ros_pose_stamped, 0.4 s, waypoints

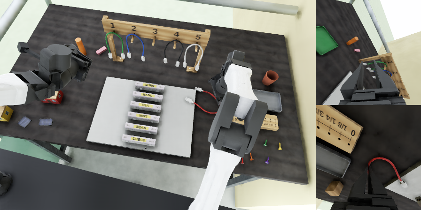R 555 -359 12, 21 3 -98, -49 87 -8, 3. L 518 216 212, 88 7 -47, 46 -36 81, 30. Camera 99 -177 781, 45 8 -89, 23 -97 3
right_pose: {position: {x: 0.5548, y: -0.3595, z: 0.0115}, orientation: {x: -0.255, y: 0.961, z: -0.011, w: 0.109}}
right_gripper: {position: 0.0034}
left_pose: {position: {x: 0.5177, y: 0.2162, z: 0.2123}, orientation: {x: 0.696, y: 0.498, z: 0.442, w: 0.267}}
left_gripper: {position: 0.0297}

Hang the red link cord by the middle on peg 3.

right_pose: {position: {x: 0.5664, y: -0.3322, z: 0.0848}, orientation: {x: -0.382, y: 0.888, z: -0.143, w: 0.212}}
right_gripper: {position: 0.0000}
left_pose: {position: {x: 0.5181, y: 0.2155, z: 0.2125}, orientation: {x: 0.696, y: 0.497, z: 0.443, w: 0.269}}
